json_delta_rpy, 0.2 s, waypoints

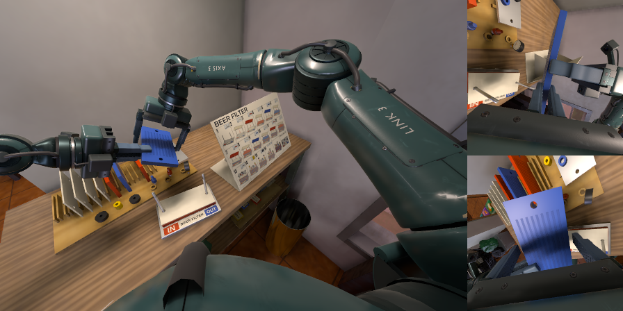R 514 120 225, -11 50 -86, 17 -84 -51, 104. L 464 144 237, 43 -76 -49, 10 -49 86, 11. Base. Camera 111 -18 504, 73 -16 -67, -21 -98 0

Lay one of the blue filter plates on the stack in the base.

{"right": {"position": {"x": -0.1, "y": -0.2, "z": 0.2}, "grip": 0.73}, "left": {"position": {"x": -0.2, "y": 0.0, "z": 0.5}, "rotation": {"roll": -0.1, "pitch": -0.2, "yaw": 0.0}, "grip": 0.06}, "base": {"forward": -0.1, "left": 0.0, "turn_left": 0.0}}
